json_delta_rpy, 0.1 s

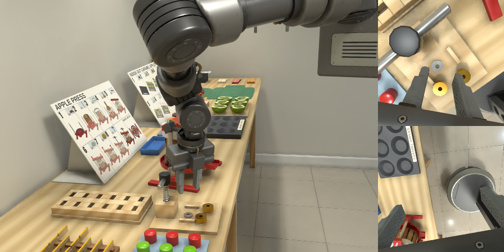R 420 -360 442, 0 0 -100, -92 -40 0, 110. L 396 354 95, 18 -12 -98, -54 -84 0, 35. Base. Camera -46 1069 511, 49 -82 -29, -86 -50 -5

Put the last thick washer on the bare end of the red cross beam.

{"left": {"position": {"x": 0.0, "y": 0.2, "z": -7.6}}}
